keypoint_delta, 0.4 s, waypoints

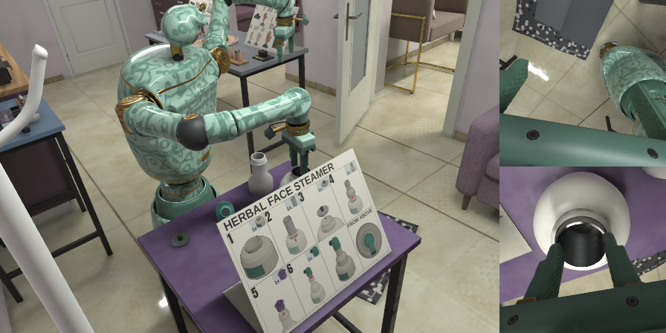R 85 649 960, 0 100 0, -45 0 89, 42. L 103 505 1587, 0 100 0, -45 0 -89, 110. Base. Camera 792, -5 55 83, 100 10 0

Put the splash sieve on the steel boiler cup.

R348503442497500505502500497 L500500500 B500500500
